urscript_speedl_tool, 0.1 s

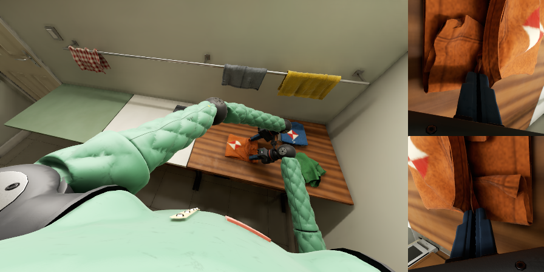R 300 788 398, -61 76 23, 75 65 -11, 3. L 338 787 545, -65 76 7, -72 -65 25, 2. Base. Camera 827, 0 81 59, 100 1 0

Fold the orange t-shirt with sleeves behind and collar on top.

speedl(in_tool([-0.001, 0.028, -0.011, 0.00, 0.00, 0.00]), a=5) # right
rq_move(253) # right
speedl(in_tool([-0.011, -0.023, -0.011, -0.03, 0.03, -0.05]), a=5) # left
rq_move(254) # left
set_base([0.000, 0.000, 0.00])
